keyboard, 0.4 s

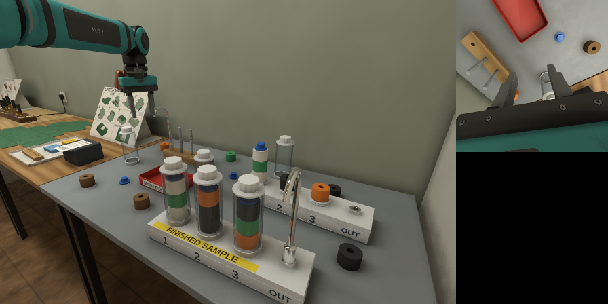R -294 162 772, 1 100 0, -80 0 -61, 52. Camera 396, 0 37 93, 100 1 0

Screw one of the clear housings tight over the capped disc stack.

> a68 f21 w58 q15
